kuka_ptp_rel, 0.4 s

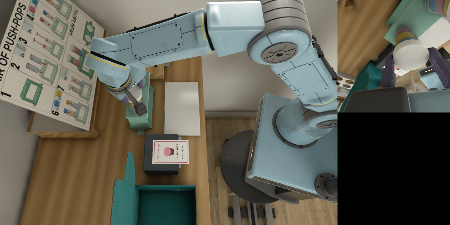R joints -17 35 -2 77 -22 81 14, 613 160 207, 0 -1 -100, -36 -93 1, 53. Torso joints 522. Base. Camera 393 413 813, 14 -37 -92, -96 -30 -2

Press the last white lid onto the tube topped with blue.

PTP_REL {A1 -0.13, A2 -0.62, A3 -0.07, A4 -0.98, A5 -0.71, A6 1.96, A7 -0.64}
GRIP(42.0)
